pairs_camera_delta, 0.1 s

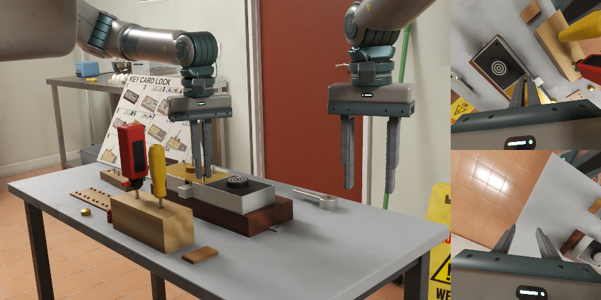R 241 55 870, 5 97 24, -88 -7 47, 56. L -48 47 1115, 4 97 24, -98 9 -19, 8. Base. Camera 417, -5 -97 -24

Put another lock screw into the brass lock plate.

R: position x=+0 y=+0 z=+0 rotation rx=-0.1 ry=+0.0 rz=+0.0 | L: position x=+0 y=+4 z=+0 rotation rx=-0.1 ry=+0.0 rz=-0.1 grip=-8 | base forward=+0 left=+0 turn_left=+0.0
